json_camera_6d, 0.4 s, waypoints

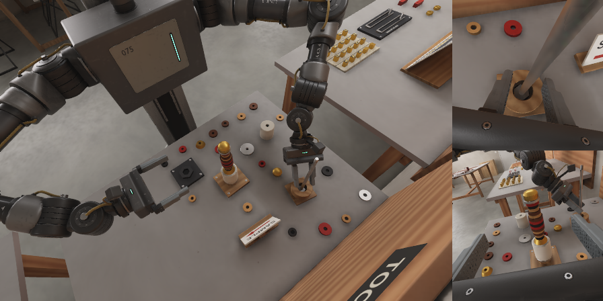R -141 64 574, 82 -46 34, 58 66 -48, 110. L 253 103 698, 15 96 23, -99 14 4, 40. Base. Camera 756, -11 -51 -85
{"right": {"position": [-0.141, 0.064, 0.574], "rotation": [0.004, -0.587, -0.810, 0.576, 0.663, -0.478], "gripper": 0.110}, "left": {"position": [0.253, 0.103, 0.698], "rotation": [-0.008, 0.238, -0.971, -0.989, 0.140, 0.042], "gripper": 0.040}, "base": [0.000, 0.000, 0.000]}

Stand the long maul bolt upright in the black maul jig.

{"right": {"position": [-0.141, 0.064, 0.574], "rotation": [0.004, -0.587, -0.809, 0.576, 0.663, -0.478], "gripper": 0.110}, "left": {"position": [0.253, 0.103, 0.698], "rotation": [-0.008, 0.236, -0.972, -0.989, 0.141, 0.042], "gripper": 0.000}, "base": [0.000, 0.000, 0.000]}
